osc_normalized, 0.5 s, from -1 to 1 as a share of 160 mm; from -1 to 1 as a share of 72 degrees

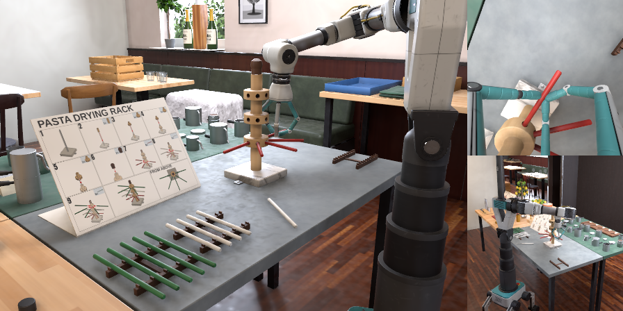R 418 -336 97, 5 -4 -100, -91 42 -6, 4, tips 0 -14 167, 4 4 167, -4 4 167. Base. Camera 172 1029 470, 27 -92 -29, -96 -28 -1

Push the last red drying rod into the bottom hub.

[0.022, 0.048, 0.004, 0.000, 0.000, 0.000, 1.00, 0.000, 0.000, 0.000, 0.000, 0.000, 0.000, 0.000, 0.000, 0.000, 0.000, 0.000, 0.000]
